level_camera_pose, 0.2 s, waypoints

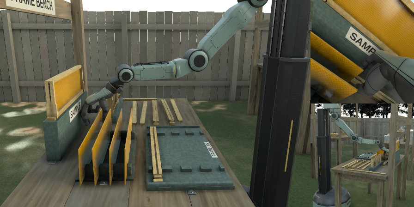R -276 397 1172, -8 100 0, -100 -8 -5, 45, tips 20 24 149, 30 88 150, 8 87 150, -13 48 80. Base. Camera 440, 0 26 97, 100 0 0
R431599543492600500400492495045t500500500i500500500m500500500r500500500 B500500500

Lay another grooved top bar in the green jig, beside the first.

R431599543492600500400492495039t500503500i500498500m500499500r500500499
